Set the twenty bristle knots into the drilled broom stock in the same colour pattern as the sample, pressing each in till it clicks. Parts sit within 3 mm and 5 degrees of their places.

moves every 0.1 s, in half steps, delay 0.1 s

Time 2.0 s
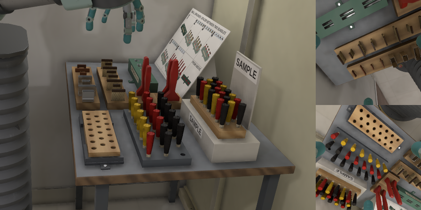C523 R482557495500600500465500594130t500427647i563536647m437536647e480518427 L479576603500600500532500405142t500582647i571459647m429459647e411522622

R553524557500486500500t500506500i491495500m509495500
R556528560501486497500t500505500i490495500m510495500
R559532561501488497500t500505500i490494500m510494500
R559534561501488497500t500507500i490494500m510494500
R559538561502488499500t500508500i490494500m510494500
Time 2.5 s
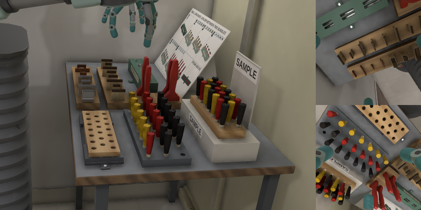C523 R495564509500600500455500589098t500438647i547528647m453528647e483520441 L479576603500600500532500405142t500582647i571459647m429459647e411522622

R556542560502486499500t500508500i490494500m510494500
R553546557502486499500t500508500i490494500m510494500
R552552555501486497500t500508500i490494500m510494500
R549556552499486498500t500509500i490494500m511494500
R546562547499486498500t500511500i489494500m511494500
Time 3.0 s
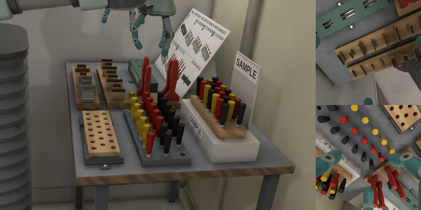C523 R507575521499600500446500584067t500451647i533519647m467519647e483525456 L479576603500600500532500405142t500582647i571459647m429459647e411522622

R542568542502488499500t500512500i489494500m511494500
R537574538502488499500t500512500i494496500m505497500
R530580532501488497500t500512500i495497500m505497500
R524582524501486497500t500513500i496498500m503498500
R517578517501486497500t500504499i494496498m506496498
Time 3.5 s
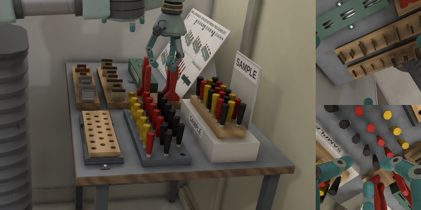C523 R515591530500600500438500579039t500470647i522513647m477513647e483535467 L479576604500600500532500405142t500582647i571459647m429459647e411522622

R509568509502486499500t500513495i480489491m520488491
R503554503502488499500t500503499i497498499m503498499
R500538500502488499500t500512497i489494495m511494495
R499520498t500498502i510506504m490506504
Rt500497502
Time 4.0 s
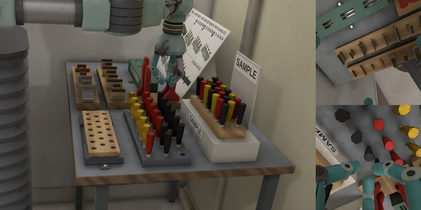C523 R517603532500600500431500573014t500481644i511506643m489506643e482542469 L479576603500600500532500405142t500582647i571459647m429459647e411522622

hold
hold
hold
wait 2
R496496495
R496494495
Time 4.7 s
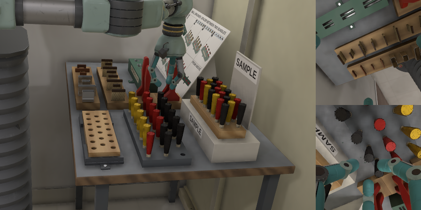C523 R517603532500600500431500573032t500476646i520512646m479512646e483542469 L479576604500600500532500405142t500582647i571459647m429459647e411522622

R496494495
hold
hold
R497518499t500502500i499499500m502499500
R498538501t500503499i496498499m504498499
R498556501t500511496i487492494m513492494
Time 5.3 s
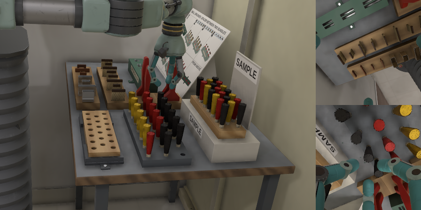C523 R517603532500600500431500573031t500476646i520512646m480512646e483542469 L479576603500600500532500405142t500582647i571459647m429459647e411522622

R497556499t500503499i497498499m503498499
R497548497t500508497i490494495m510494495
R497534497t500495503i506504504m494504504
R498518496m494504503
R498510496i508505505m492505505
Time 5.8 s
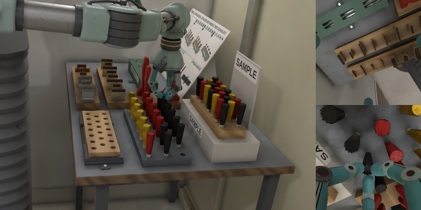C523 R517614532500600501431500573011t500484644i511506642m489506643e482549470 L479576603500600500532500405142t500582647i571459647m429459647e411522622

Ri509505505m495503502 L499498498
Ri511506505m498501500
Ri512506506
Ri512507506
Ri511506506
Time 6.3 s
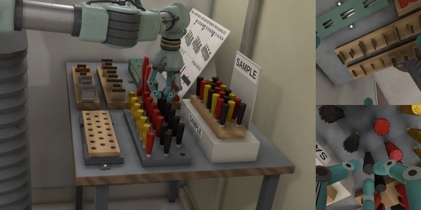C523 R516614532500600501431499573025t500478647i515509644m481511646e482549470 L479576603500600500532500405142t500582647i571459647m429459647e411522622

Ri511506506
Rt500497500i515508506m497501501
R499500494i515508505m497501500
R497488495i515508505
R499472498i498499499m499501500
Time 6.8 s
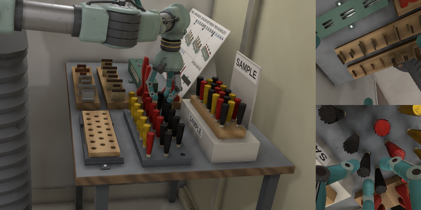C523 R516615532499600500431500573036t500476647i527515649m479512647e482550470 L479576604500600500532500405142t500582647i571459647m429459647e411522622

Ri494497497
R497496497i492496497
R497510497i495497498
R498518496
R498518496
